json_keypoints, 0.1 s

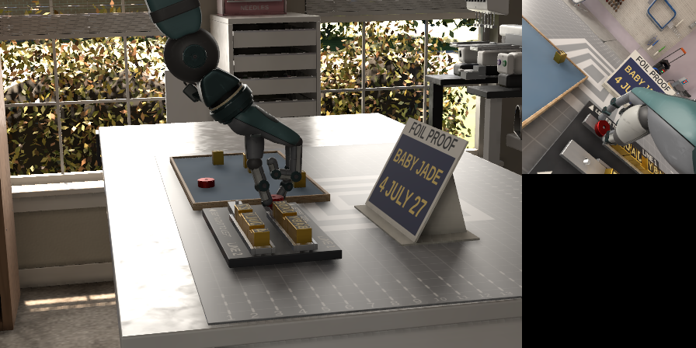R 77 -604 46, 0 0 -100, 0 -100 0, 3, tips 2 34 124, 28 60 125, 7 44 70. Base. Camera -1124 -363 348, 96 -18 -22, -19 -98 -2
{"arm": {"points": [77.3, -603.8, 165.9, 77.4, -592.8, 45.8, 77.5, -615.5, 45.9], "thumb": [2.1, 34.2, 124.5], "index": [28.3, 59.9, 124.9], "middle": [6.7, 43.8, 69.9]}, "base": [0.0, 0.0, 0.000]}

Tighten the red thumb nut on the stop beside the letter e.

{"arm": {"points": [77.5, -603.7, 165.6, 77.5, -594.0, 45.6, 77.5, -614.0, 45.6], "thumb": [15.5, 42.7, 122.0], "index": [21.2, 50.4, 121.0], "middle": [6.6, 43.8, 70.0]}, "base": [-0.1, 0.0, 0.000]}
